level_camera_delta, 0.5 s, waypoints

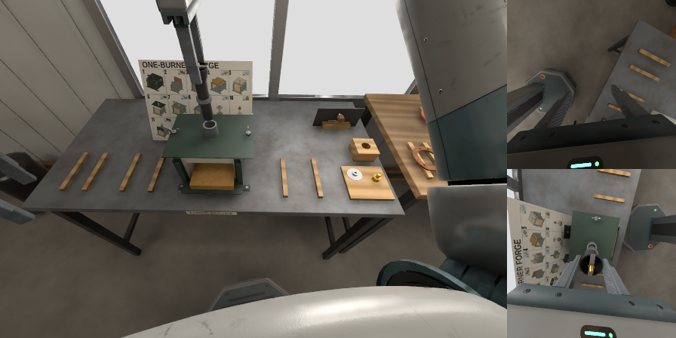R -135 247 481, 0 100 0, -2 0 -100, 51. L -472 362 199, 0 100 0, -52 0 85, 96. Base. Camera 1349, 0 80 60, 100 0 0

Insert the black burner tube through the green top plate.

R500527498500500500490 L500500500 B500500500
